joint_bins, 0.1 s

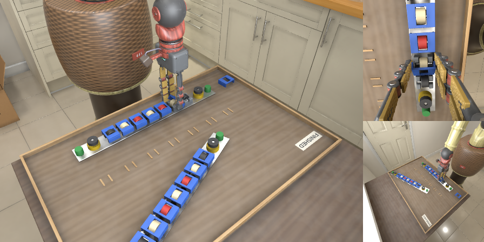R joints 15 17 48 97 1 18 -91, 467 -113 49, -1 1 -100, -97 25 1, 44. Torso joints 367. Base. Camera 940 -641 599, -48 57 -67, 78 63 -2

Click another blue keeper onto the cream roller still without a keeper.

128 128 128 128 128 128 128 114 128 128 128 128
